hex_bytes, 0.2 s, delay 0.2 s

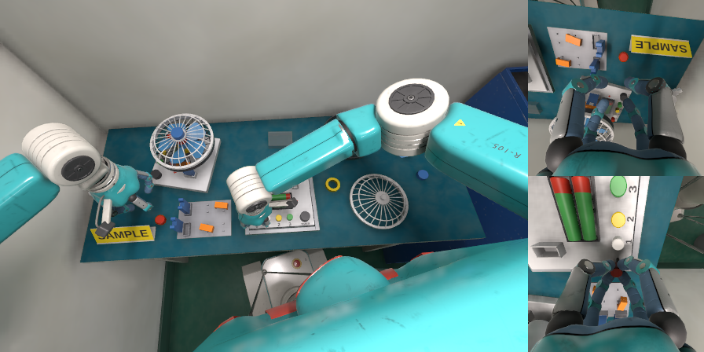R -33 637 143, 1 100 0, -67 0 -74, 10, tips 0 -11 122, 12 0 122, 0 13 122, -12 0 122. L -288 513 157, 0 100 0, -60 0 -80, 35, tips 0 25 123, 24 0 124, 0 -24 123, -24 0 124. Base. Camera 694, -2 93 38, 100 2 0

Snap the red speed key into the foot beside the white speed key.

800800800800800800FFF800800800800800800800800800800800800800800800800800800B89800800800800800800800800800800800800800800800
